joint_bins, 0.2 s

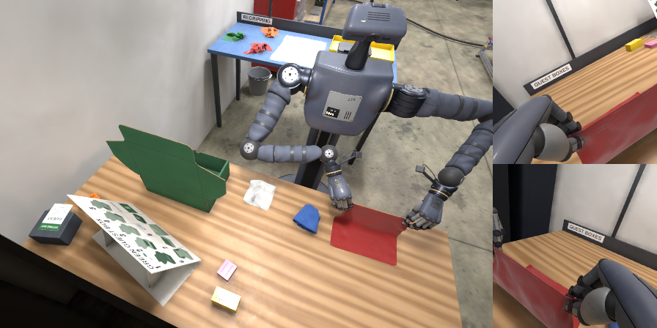R joints 51 19 -87 122 2 -73 95, 405 121 127, 13 48 -87, 95 21 25, 0, tips 15 40 125, 22 52 126, 4 48 126, -13 47 122, -28 49 109. L joints 97 103 -127 128 49 -15 41, 408 336 129, 21 -30 -93, -95 15 -26, 0, tips 15 -42 124, 22 -52 126, 4 -48 126, -13 -47 121, -28 -49 109. Torso joints 721. Base. Camera 1003 -134 962, -62 -18 -76, -30 95 2

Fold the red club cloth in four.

121 127 122 129 116 127 129 0 128 128 128 128 128 128 128 128 128 128 128 128 128 128 128 131 133 115 129 113 134 134 0 128 128 128 128 128 128 128 128 128 128 128 128 128 128 128 128 128 128 128
